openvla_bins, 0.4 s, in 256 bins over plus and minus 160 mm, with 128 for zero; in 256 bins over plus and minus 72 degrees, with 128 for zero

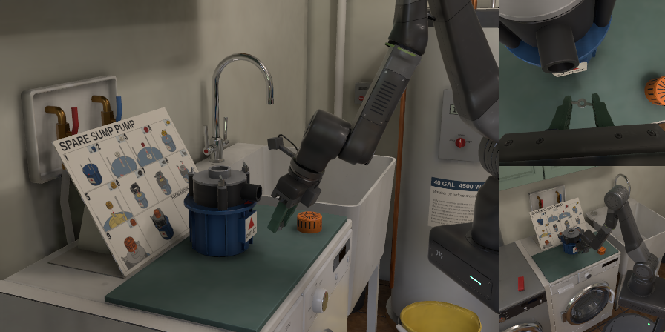R 61 117 1254, -37 81 46, 53 -23 82, 31. Camera 530, -1 -96 -27

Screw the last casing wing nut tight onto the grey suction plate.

114 69 114 128 128 128 49
